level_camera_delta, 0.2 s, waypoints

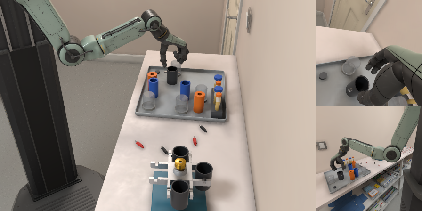R 68 767 1410, 0 100 0, 86 0 52, 63, tips 20 15 149, 31 97 150, 8 97 150, -13 48 79. Base. Camera 883, 0 58 81, 100 0 0

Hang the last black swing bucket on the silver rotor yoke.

R500516500500500500501t500500500i500500500m500499500r500500500 B500500500
